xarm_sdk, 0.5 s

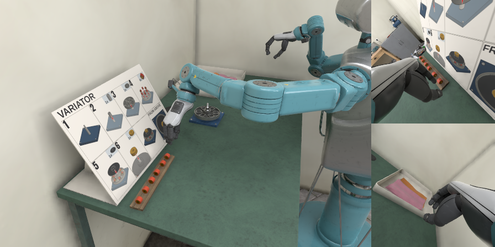R 533 -170 204, 34 5 -94, 93 15 35, 24, tips 15 27 124, 21 66 125, 4 66 125. L 513 560 69, 7 -3 -100, 25 -97 5, 11, tips 15 -28 125, 15 -65 125, 6 -43 75. Base. Camera -22 1084 565, 58 -64 -50, -74 -67 0
right.set_servo_cartesian([533.4, -170.3, 204.1, 159.7, 0.2, 99.0])
right.set_gripper_position(216)
right.move_thumb(14.9, 26.9, 124.2)
right.move_index(21.0, 66.4, 125.0)
right.move_middle(4.2, 66.3, 125.1)
left.set_servo_cartesian([513.0, 560.0, 69.4, 177.3, -3.7, 14.5])
left.set_gripper_position(96)
left.move_thumb(15.0, -28.3, 124.5)
left.move_index(15.1, -64.9, 125.1)
left.move_middle(6.3, -43.5, 74.6)
base.move(0.0, 0.0, 0.0)

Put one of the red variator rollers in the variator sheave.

right.set_servo_cartesian([533.4, -169.9, 204.2, 159.7, 0.2, 99.0])
right.move_thumb(15.1, 27.2, 124.5)
right.move_middle(4.3, 65.5, 125.3)
left.set_servo_cartesian([505.0, 594.7, 45.6, 180.0, -0.4, 23.9])
left.set_gripper_position(97)
left.move_thumb(14.5, -28.5, 124.3)
left.move_index(15.6, -65.3, 125.5)
left.move_middle(5.4, -43.3, 74.5)
